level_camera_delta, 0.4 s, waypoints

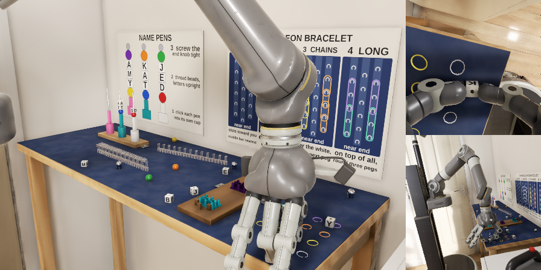R 127 330 508, 6 99 -10, -53 -5 -85, 11, tips 0 -20 157, 30 121 160, 0 15 160, -30 124 158. Base. Camera 336, 0 26 97, 100 0 0

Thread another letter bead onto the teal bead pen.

R499493502500500500489t500503499i500492507m500495498r500487510 B500500500
